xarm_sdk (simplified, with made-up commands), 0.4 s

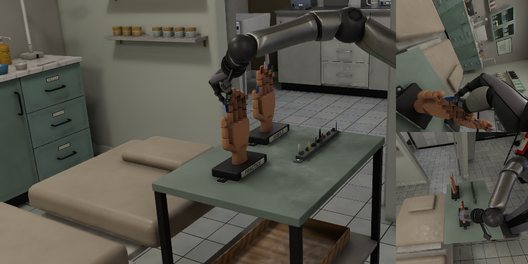R 591 49 1091, 3 -37 -93, 99 -14 8, 0, tips 13 33 104, 15 43 105, 5 38 53, -8 36 47. Base. Camera -180 1204 1468, 57 -76 -31, -81 -58 -8
arm.set_servo_cartesian([590.9, 49.1, 1091.0, 174.8, 21.3, 80.0])
arm.set_gripper_position(0)
arm.move_thumb(13.3, 33.3, 103.9)
arm.move_index(15.3, 43.1, 105.3)
arm.move_middle(5.0, 37.7, 52.8)
arm.move_ring(-8.3, 36.3, 47.1)
base.move(0.0, 0.0, 0.0)

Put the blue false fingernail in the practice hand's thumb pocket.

arm.set_servo_cartesian([592.9, 50.0, 1078.1, 174.4, 21.2, 79.9])
arm.set_gripper_position(2)
arm.move_thumb(14.7, 42.6, 100.3)
arm.move_index(16.0, 34.0, 101.7)
arm.move_ring(-8.3, 36.0, 47.1)
base.move(-0.1, 0.0, 0.0)
